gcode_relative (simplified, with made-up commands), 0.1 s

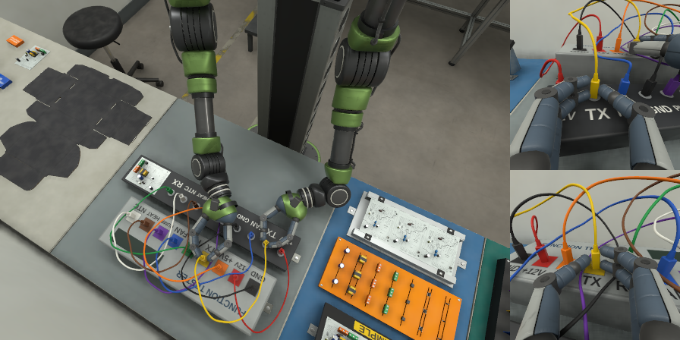R 595 81 104, 98 20 -8, 21 -97 8, 13, tips 0 -15 144, 12 16 146, -12 14 146. L 481 201 52, 98 -16 -7, -16 -99 -1, 10, tips 0 13 144, 12 -15 147, -12 -13 146. Base. Camera 612 238 796, -37 -21 -91, -47 88 -1

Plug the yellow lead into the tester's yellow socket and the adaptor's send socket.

T1 G91 G1 X-4.0 Y-1.0 Z1.9 A0.0 B0.0 C0.0 S25.1
T1 M100 (thumb) 0.0 -0.9 0.3
T1 M100 (index) 0.0 1.1 0.4
T2 G91 G1 X-3.9 Y0.9 Z1.8 A0.0 B0.0 C0.0 S14.1
T2 M100 (middle) 0.0 -1.2 -0.3
